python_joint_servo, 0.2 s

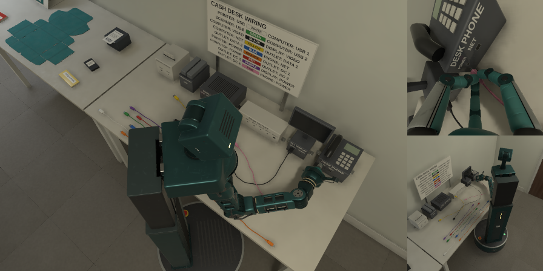R joints 3 8 98 73 -51 113, 577 135 53, 53 52 -67, -48 -47 -74, 1, tips 0 0 145, 11 6 152, -11 6 152. Torso joints 595. Base. Camera 21 -381 1292, 4 53 -85, 99 -11 -3
arm.servo_j([0.055, 0.138, 1.718, 1.275, -0.887, 1.974])
arm.gripper.move(0.001)
arm.move_thumb(0.000, 0.000, 0.145)
arm.move_index(0.011, 0.006, 0.152)
arm.move_middle(-0.011, 0.006, 0.152)
torso.move(0.595)
base.move(0.000, 0.000, 0.000)

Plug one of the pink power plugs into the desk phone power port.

arm.servo_j([0.056, 0.137, 1.718, 1.277, -0.887, 1.971])
arm.gripper.move(0.006)
arm.move_thumb(0.000, 0.001, 0.144)
arm.move_index(-0.015, -0.007, 0.133)
arm.move_middle(0.016, -0.007, 0.133)
